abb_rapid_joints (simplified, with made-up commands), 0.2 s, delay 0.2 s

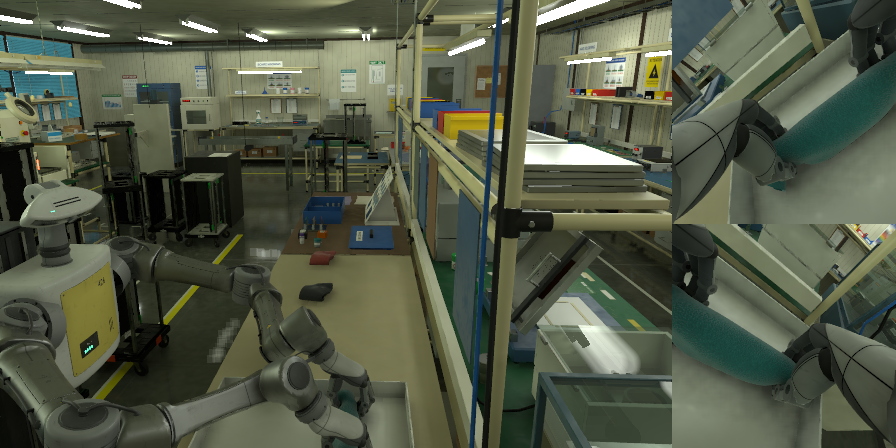R joints 69 59 -71 96 53 -61 62, 769 -267 827, 0 0 -100, 100 0 0, 23, tips 15 30 135, 25 69 135, 7 69 135, -11 64 131. L joints 80 16 -72 73 45 -77 76, 767 -92 826, 0 1 -100, -100 0 0, 27, tips 15 -27 135, 25 -70 136, 6 -72 135, -11 -66 132. Torso joints 573. Base. Camera 817 -1100 1560, -7 96 -27, 100 7 -1
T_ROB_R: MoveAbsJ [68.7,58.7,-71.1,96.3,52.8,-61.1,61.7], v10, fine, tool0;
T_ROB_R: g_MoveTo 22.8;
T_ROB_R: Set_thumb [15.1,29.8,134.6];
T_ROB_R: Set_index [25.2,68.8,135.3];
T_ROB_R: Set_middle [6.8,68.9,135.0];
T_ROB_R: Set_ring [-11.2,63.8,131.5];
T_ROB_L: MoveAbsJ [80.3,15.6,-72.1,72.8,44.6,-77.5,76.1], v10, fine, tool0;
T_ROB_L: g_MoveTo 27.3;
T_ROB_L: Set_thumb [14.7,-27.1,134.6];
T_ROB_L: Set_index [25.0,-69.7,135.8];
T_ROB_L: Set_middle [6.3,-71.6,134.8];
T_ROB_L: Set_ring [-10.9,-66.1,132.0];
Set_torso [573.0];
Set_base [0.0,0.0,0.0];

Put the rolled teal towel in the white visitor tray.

T_ROB_R: MoveAbsJ [68.3,58.8,-71.2,96.4,52.7,-60.5,61.4], v10, fine, tool0;
T_ROB_R: g_MoveTo 20.6;
T_ROB_R: Set_thumb [15.5,31.5,134.4];
T_ROB_R: Set_index [25.2,68.0,135.2];
T_ROB_R: Set_middle [6.8,68.6,134.3];
T_ROB_R: Set_ring [-11.2,63.1,131.3];
T_ROB_L: MoveAbsJ [80.1,15.8,-72.7,73.1,44.6,-77.1,76.7], v20, fine, tool0;
T_ROB_L: g_MoveTo 23.2;
T_ROB_L: Set_thumb [14.9,-30.3,134.1];
T_ROB_L: Set_index [24.8,-68.0,135.3];
T_ROB_L: Set_middle [6.3,-70.4,134.3];
T_ROB_L: Set_ring [-10.9,-65.3,131.2];
